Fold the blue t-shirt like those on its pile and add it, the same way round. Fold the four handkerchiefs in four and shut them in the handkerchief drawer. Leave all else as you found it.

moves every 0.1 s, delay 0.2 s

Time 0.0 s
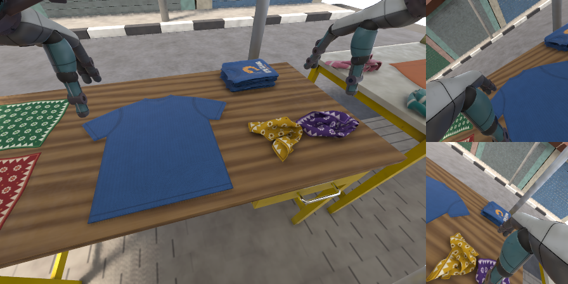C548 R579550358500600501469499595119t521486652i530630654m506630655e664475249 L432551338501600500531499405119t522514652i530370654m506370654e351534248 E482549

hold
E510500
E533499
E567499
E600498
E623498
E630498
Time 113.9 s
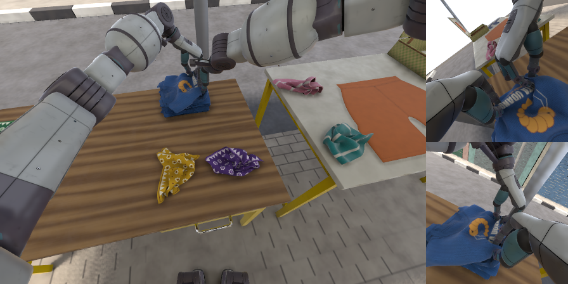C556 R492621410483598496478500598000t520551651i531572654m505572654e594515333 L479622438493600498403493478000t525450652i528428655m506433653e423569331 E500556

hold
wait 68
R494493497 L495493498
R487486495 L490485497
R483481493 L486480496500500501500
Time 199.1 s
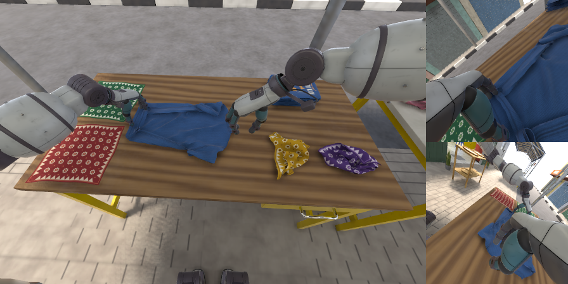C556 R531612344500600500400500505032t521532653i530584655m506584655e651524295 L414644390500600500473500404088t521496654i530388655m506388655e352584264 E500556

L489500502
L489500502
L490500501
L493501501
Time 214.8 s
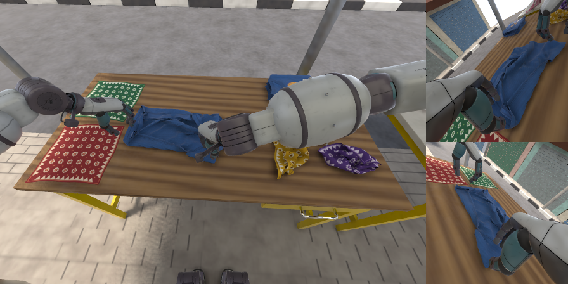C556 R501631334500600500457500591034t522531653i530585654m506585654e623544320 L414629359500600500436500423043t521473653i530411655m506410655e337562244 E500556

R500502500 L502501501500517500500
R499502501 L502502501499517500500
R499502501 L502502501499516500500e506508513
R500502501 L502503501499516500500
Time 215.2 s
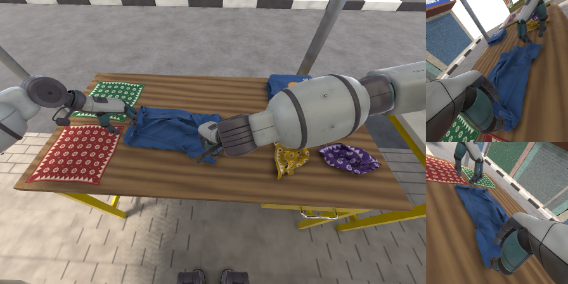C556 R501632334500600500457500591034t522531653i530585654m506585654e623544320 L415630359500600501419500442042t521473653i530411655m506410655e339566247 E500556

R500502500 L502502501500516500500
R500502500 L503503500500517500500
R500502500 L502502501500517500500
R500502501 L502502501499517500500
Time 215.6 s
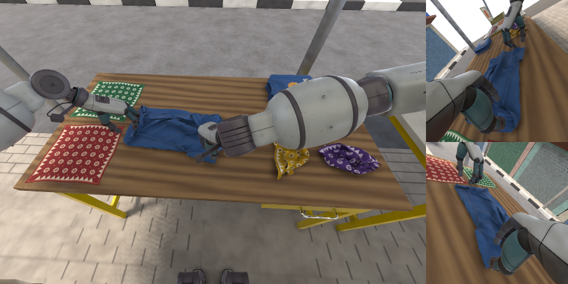C556 R501633335500600500457500591034t522531653i530585654m506585654e623545320 L416631359500600500407501463042t521473653i530411655m506410655e341570252 E500556

R500502501500499500500 L502503501499516501500
R500502501 L502503501499516501500
R500502500 L502502501499517501500
R500502500 L503502501500517500500
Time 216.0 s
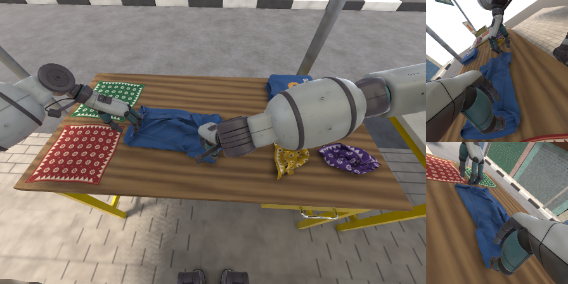C556 R501634335500600500457500590034t522531653i530585654m506585654e623546320 L417632360501600500401501486042t521473653i530411655m506410655e345574258 E500556

R500502500 L503502501500516500500
R500502500 L502502501499516501500
R500502500 L502502501499517501500e510503518
R500502501 L502502501500517501500
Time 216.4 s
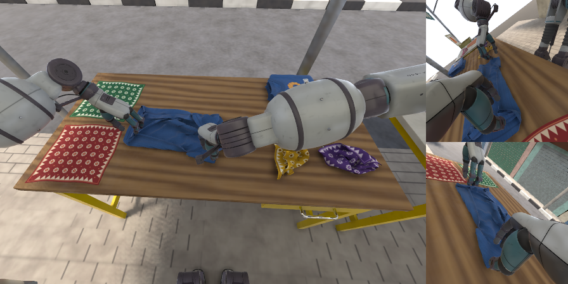C556 R501634335500600500457500590034t522531653i530585654m506585654e623546320 L418633360501600501401501511042t521473653i530411655m506410655e349578264 E500556

R500503501 L502503501500515500500
R500506500 L502508501499510500500
R500510499 L501513500
R500512499 L500516500
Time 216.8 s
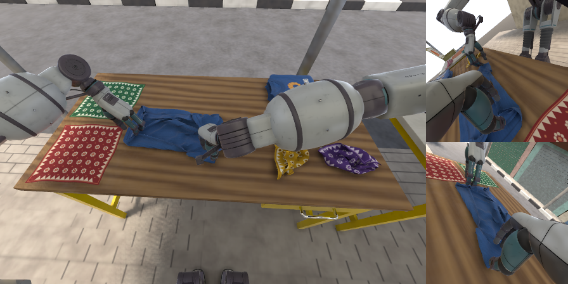C556 R501635335500600500457500590034t522531653i530585654m506585654e623547320 L418634360501600501406500534042t521473653i530411655m506410655e353580271 E500556

R500512500e497505501 L500516500
R500512500 L500516500
R500511500 L500515500
R500507500 L499509500
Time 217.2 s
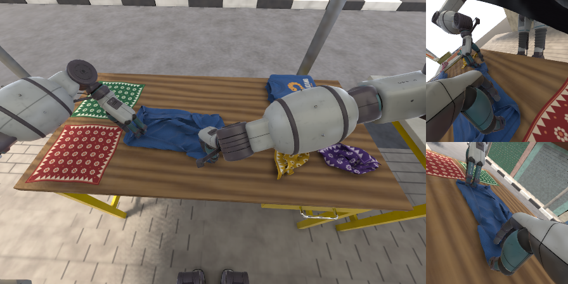C556 R501640335500600500457500590034t522531653i530585654m506585654e622550320 L419640360501600500407501537042t521473653i530411655m506410655e355582272 E500556

L500503500
hold
hold
Lm500501499
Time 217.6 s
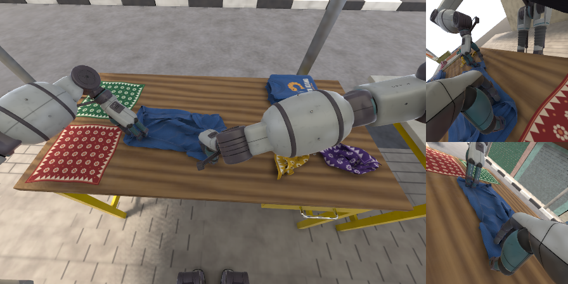C556 R501643335500600500457500590034t522531653i530585654m506585654e622552320 L418644360500600500407500537042t521473653i530411655m506410655e355584272 E500556

hold
R500500501 L500500501
L499501501
R500500501
Lm500499501
hold
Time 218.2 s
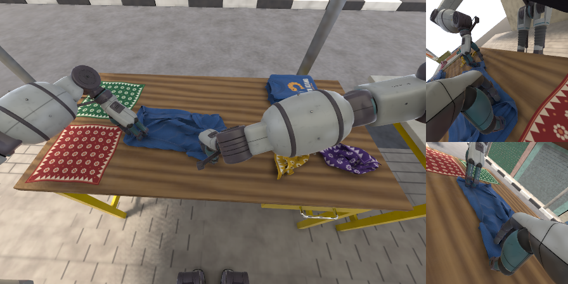C556 R501643335500600500457500590034t522531653i530585654m506585654e622552320 L418644360500600500407500537042t521473653i530411655m506411654e355584272 E500556

hold
L500499500t500497500i500503500m500503500
L501498500501499501500t500495500i500505500m500506500
Lt500495500i500506500
Lt500495500i500506500m500506500
Lt500499500i500501500m500501500
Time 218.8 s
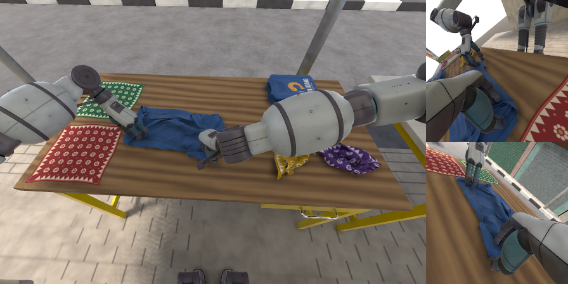C556 R501643335500600500457500590034t522531653i530585654m506585654e622552320 L419644360500600500407499536035t521470653i530414655m506414655e355584272 E500556

Lt501490498i500507499m500504499
Lt501481495i500512497m500507498
Lt502477493i500515495m500509497
Lt502480493i500513495m500508497
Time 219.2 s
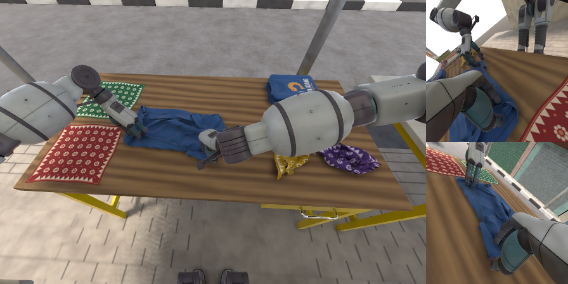C556 R501643335500600500457500590034t522531653i530585654m506585654e622552320 L419644360500600501407499536023t522463653i530420654m506418654e355583272 E500556

Li500509497m500506498
Lt501490497
Lt501489497i499509498m500503500
Lt501488496i499511497m500503500
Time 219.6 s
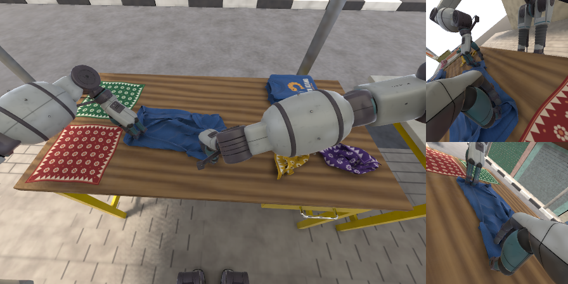C556 R501643335500600500457500590034t522531653i530585654m506585654e622552320 L419644360500600501407499536000t523448649i530429652m506428651e355583272 E500556

Lt501487495i499512496m500504500
Lt501486495i500513496m500504500
Lt501485494i500514495m500504499
hold
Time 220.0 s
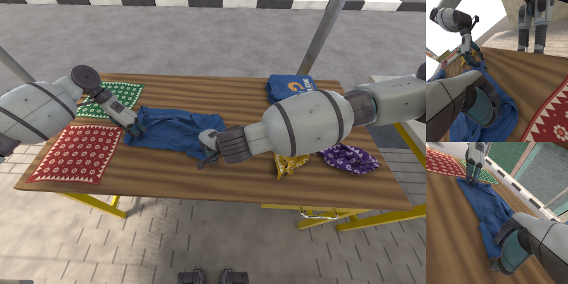C556 R501643335500600500457500590034t522531653i530585654m506585654e622552320 L419644360500600501407499536000t523448649i529429653m506431652e355583272 E500556

Lt501484494i500515495m500503499
hold
hold
Lt502483493i499515494m501503499
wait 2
R500501500
R500502500
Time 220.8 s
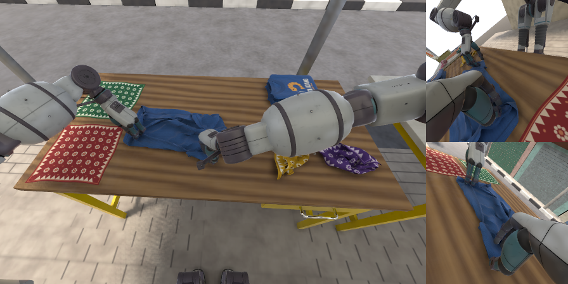C556 R501643335500600500457500590034t522531653i530585654m506585654e622552320 L419644360500600501407499536000t523448650i531430654m506434652e355583272 E500556

R500503500
R500503500
R500503500
hold
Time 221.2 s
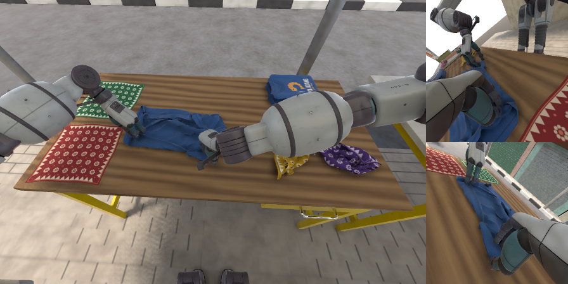C556 R501644335500600500457500590034t522531653i530585654m506585654e622552320 L419644360500600501407499536000t523448650i531430654m507434652e355583272 E500556

R500503500
hold
R500502499i500500501
hold
hold
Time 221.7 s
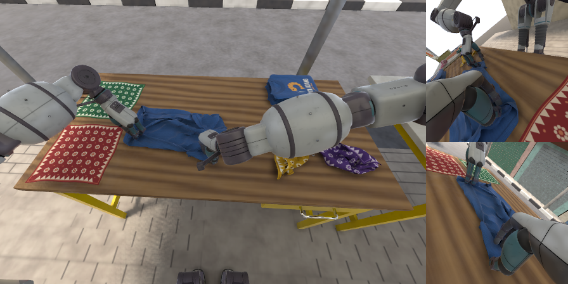C556 R501644336500600500457500590034t522531653i530585654m506585654e622553320 L418644361500600501407499536000t523448650i531430654m507434652e355583272 E500556

Ri500501500
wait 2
R500503500t500502500i500498500m500498500
R499503501t500504500i500497500m500499500
R499503502t501512498i500492498m500496499
R499503502t502521495i500486497m500493498
R499503502t502524492i500484495m500491497
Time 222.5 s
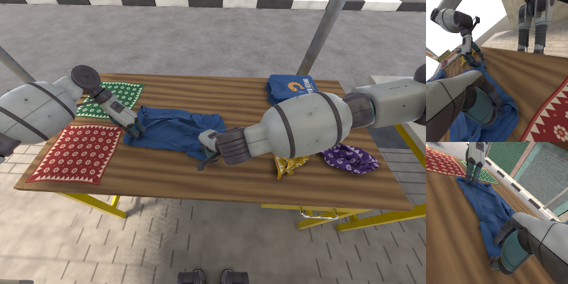C556 R501644336500600501457499590031t522532653i530583654m506584654e622553320 L419644361500600501407499536000t523448650i531430654m507434652e355584272 E500556

R499502502t501518494i500487496m500492498
R499502502t501512496i500491497m500494499
R499502502
R499502502t501512496i500490497m501495499
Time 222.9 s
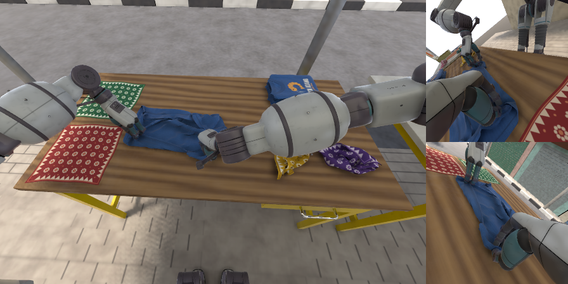C556 R500644337500600500457500590004t523550649i530572652m506576652e621553320 L419644360500600500407499536000t523448650i531430654m507434652e355583272 E500556

R499503503t501513495i500489497m501495499
R499503503t501514495i499488497m500495499
R498503503t501515495m500495499
R498503503i499488496
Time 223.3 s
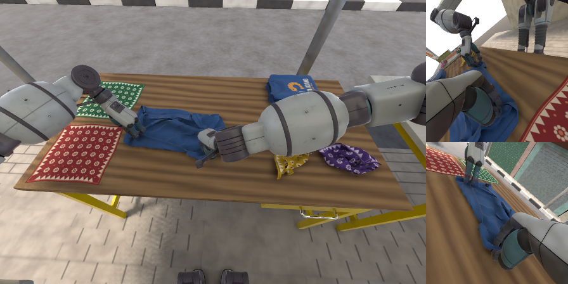C556 R500644338500600500457500590002t523550650i530571652m506573652e621553320 L418644361499600501407499536000t523448650i531430654m507434652e355583272 E500556

R499503503t501517494i500487496m500495499
Rt501518493m500495498
R500504501i500486495m500495498
R500504501t501519493m500494498
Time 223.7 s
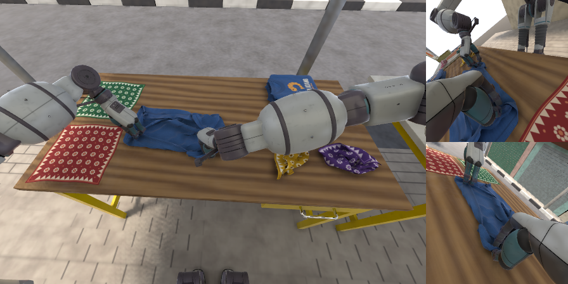C556 R499644339500600500457500590001t523549650i529570653m506571653e620553321 L418644361499600501407499536000t523448650i531430654m507434652e355584272 E500556

R499503501
hold
R500503500t501520493i499486495
hold
Ri499485494m501495498
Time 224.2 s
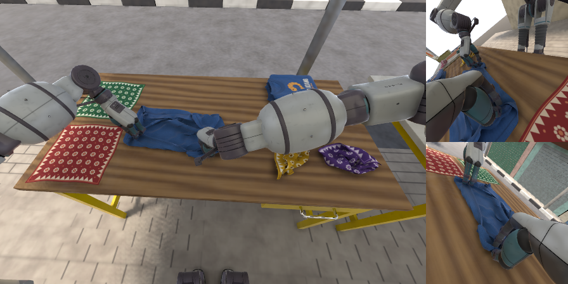C556 R499644339500600500457500590000t523549651i530570653m505568652e620553321 L419644361500600501407499536000t523448650i531430654m507434652e355583272 E500556

Rt502521492i500484494
R500501501 L500498500
R500493503m500495498 L500493500
R500485505 L499488500
R500479506i499483493m500495498e501485501 L499485500
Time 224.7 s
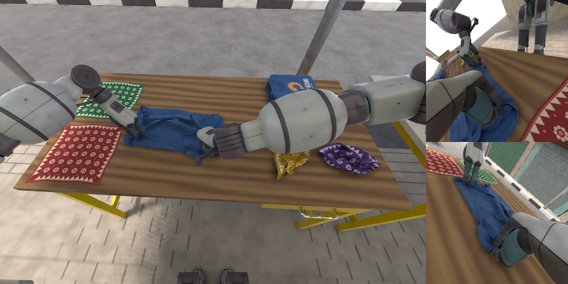C556 R499644339500600500457500590000t523550651i530570654m506568652e620553321 L419643360499600500407499536000t523448650i531430654m507434652e355583272 E500556

R500478506t502520492e501482502 L500484500
R500479506e501484501 L500485500499500499500
R500480507e500484501 L500486500
R500479507m501496499 L500486500
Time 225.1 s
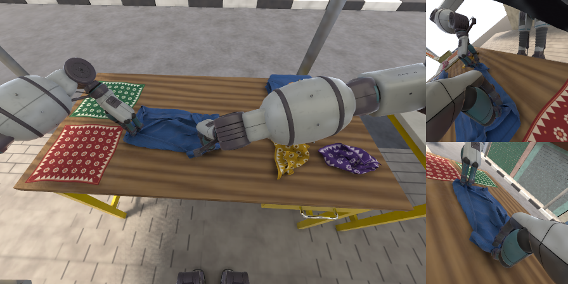C556 R499635342500600500457500590000t523551651i530571654m506566652e621547321 L418636360500600501407499536000t523448650i531430654m507434652e354581272 E500556

R500482505 L501488500
R500490502i499482493
Rt502521491m500496498 L500498500
hold
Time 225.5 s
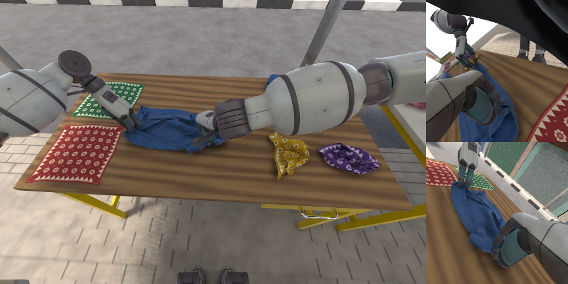C556 R499627344500600500457500590000t523551651i530571654m506565652e622541321 L418631360500600500407500536000t523448650i531430654m507434652e353580272 E500556

hold
hold
R503488507500503500500 L501489504500496500500e498493502
R506476514500505500500 L502478507500492500500
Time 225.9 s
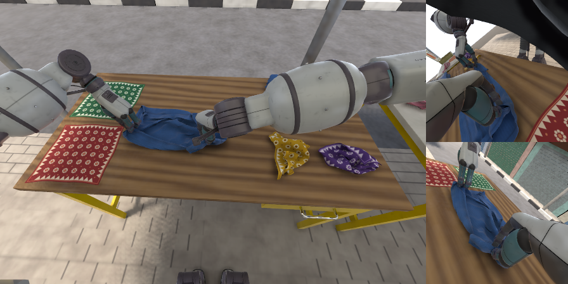C556 R499627344500600500457500590000t522551651i530570654m506565652e622541321 L418631360500600500407500536000t523448650i531430654m507434652e353580272 E500556

R507469518500505500500 L503471509500490500500
R507471517500505500500e503478498 L503474508500490500500
R507471518500505500500 L502473509500490500500
R507471518500505499500 L502474509500490500500
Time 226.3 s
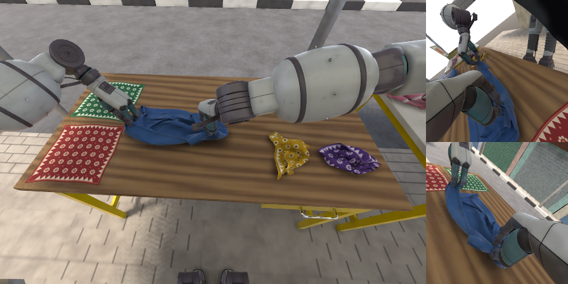C556 R501618349500600500462500593000t522551651i530570654m506565652e623536320 L419622363500600499403500526000t523448650i531430654m507434652e352577273 E500556

R507471518500505499500 L502474509500490500500
R508470518500505500500e503481496 L503473509501490500500i498515494
R508470518500505500500e503481496 L503473508501490500500
R507470517500505500500e500481497 L503472508500490500500
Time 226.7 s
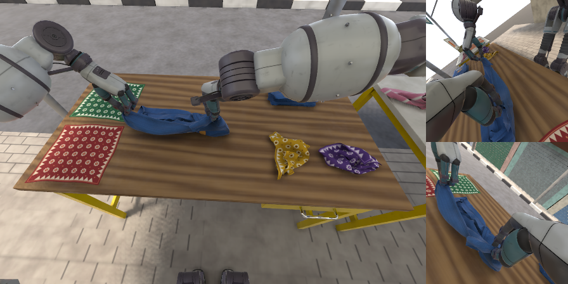C556 R504606357500600500469500595000t522551651i530570654m506565652e625528319 L420611367500600499401500512000t523448650i531430654m507434652e352573274 E500556

R506472516500505500500 L503474508500490500500
R507471518500506499500 L502474509500490499500
R507471518500506499500 L502473509500489499500
R507470518500505500500e500484497 L502473510500490500500
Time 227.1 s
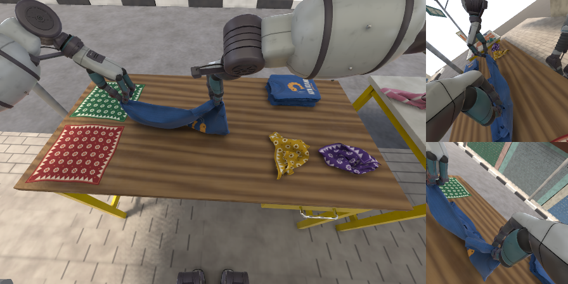C556 R507594364500600500476500597000t522551651i530570654m506565652e626521318 L421600371500600500400500497000t522448650i530430654m507434652e351570275 E500556

R506472518e502484496 L503474513501494500500
R505472520e500485497 L504473517
R505474521 L503474519e511491522
R505474522 L503474520e512489523
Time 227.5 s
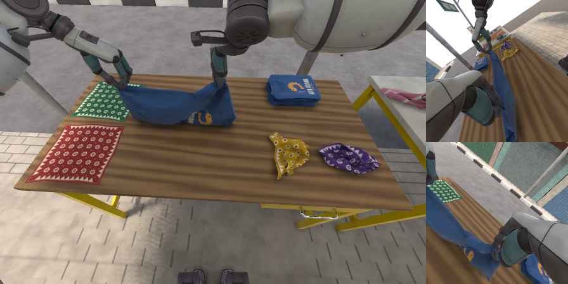C556 R510581371500600500482500598000t522551651i530570654m506565652e626514316 L422589376500600500401500486000t522448650i530430654m507434652e352567278 E500556

R505473521 L503473520e513489523
R505474520 L504474519e513490523
R505472521501500500500 L503473519
R505474521 L503473519
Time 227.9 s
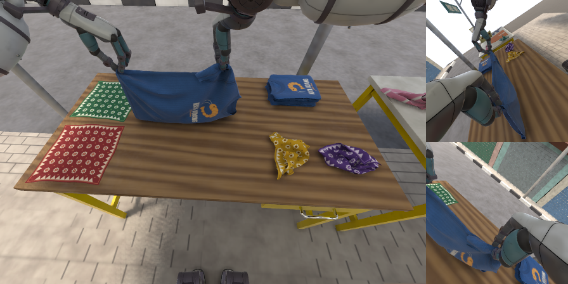C556 R512571380500600499482501598000t522551651i530570654m506565652e626509315 L424578384501600500401501486000t522448650i530430654m507434652e357564287 E500556

R505474521 L503474520
R505473521 L504474520
R505474521 L503474520
R505474520e494487500 L503473519
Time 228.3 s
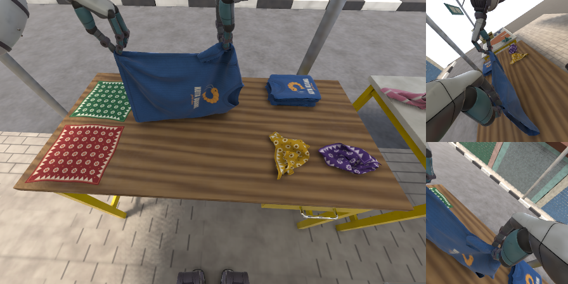C556 R514559389500600500482500598000t522551651i530570654m506565652e625506315 L425566392501600500401501486000t522448650i530430654m507434652e363559297 E500556

R504473520 L503473519
R504472520 L503473519
R505475520 L503474519
R505474522 L504473520
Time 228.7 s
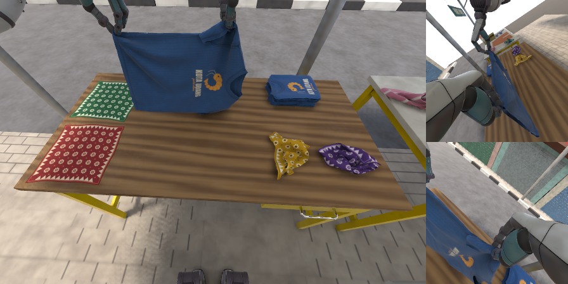C556 R516548398500600500482500598000t522551651i530570654m506565652e622502316 L426556400501600500401501486000t522448650i530430654m507434652e370553306 E500556

R505474522 L504473520
R505473521e489489503 L503474520
R505473520 L503473519
R505473520 L503473519
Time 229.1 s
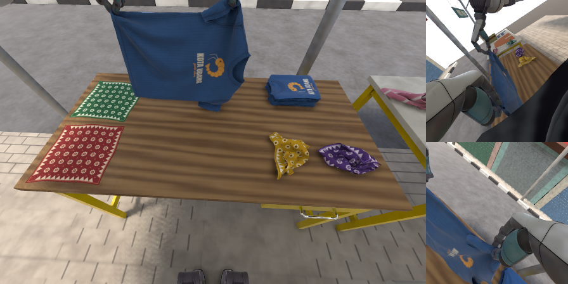C556 R518537406500600500482500598000t522551651i530570654m506565652e618499317 L428544409501600500401501486000t522448650i530430654m507434652e378545314 E500556

R504474520 L503473519
R504476519 L503475518
R503484512 L503484512
L501494504
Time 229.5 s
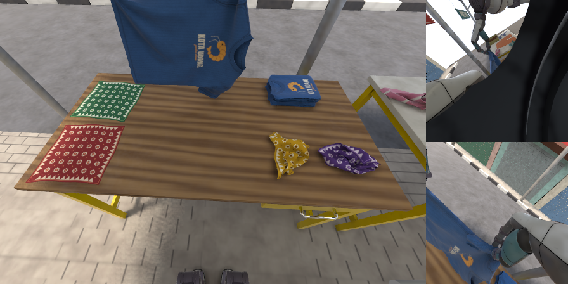C556 R520526415500600500482500598000t522551651i530570654m506565652e614495319 L429533417501600500401501486000t522448650i530430654m507434652e387534321 E500556

hold
R499499500
hold
hold
